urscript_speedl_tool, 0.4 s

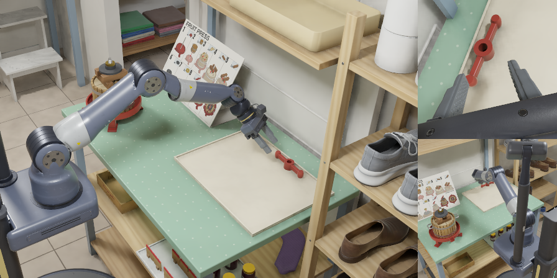R 240 1155 1553, 64 72 -28, -40 0 -91, 56. Base. Camera 2093, 1 59 81, 100 -2 0

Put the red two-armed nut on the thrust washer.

speedl(in_tool([0.018, -0.002, 0.039, -0.02, 0.00, 0.03]), a=5)
rq_move(125)
set_base([0.000, 0.000, 0.000])
